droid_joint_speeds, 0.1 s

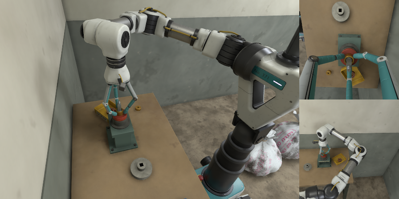R joints 107 51 -92 95 -82 97 -101, 538 -217 169, 0 0 -100, 82 -57 0, 29, tips 0 -21 199, 18 10 199, -17 11 198. Torso joints 293. Camera 665 283 648, -35 -69 -63, -91 41 6

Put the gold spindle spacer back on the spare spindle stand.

[0.11, -0.03, 0.07, -0.05, 0.08, 0.15, 0.00, 0.78, 0.000, -0.013, -0.001, 0.016, 0.013, 0.005, -0.019, 0.013, 0.003, 0.000]
